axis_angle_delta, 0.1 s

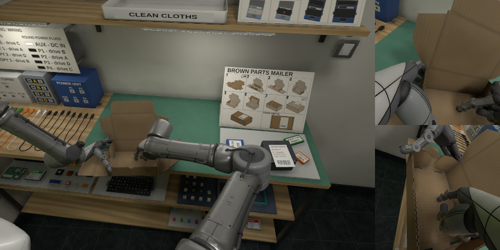R 617 -44 862, -9 -17 -98, 48 85 -19, 0, tips 27 86 101, 35 127 127, 5 43 70, -11 41 64. L 619 103 886, 8 -81 -58, -94 -25 22, 104, tips 6 39 115, 23 -142 112, 6 -140 114, -11 -136 115. Base. Camera 54 -270 1661, 71 8 -70, 11 -99 0

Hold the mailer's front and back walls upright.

right position: -0.2 -0.1 -0.9; rotation: -0.88 0.45 0.12 3.0; thumb: 0.0 0.0 0.0; index: 0.2 0.7 -0.4; middle: 0.0 0.0 0.0; ring: 0.0 0.0 0.0
left position: 0.2 -0.4 -0.4; rotation: 0.41 -0.91 0.06 0.9; thumb: -0.1 -0.4 0.3; index: 0.1 0.3 0.2; middle: 0.0 0.0 0.0; ring: 0.0 0.0 0.0
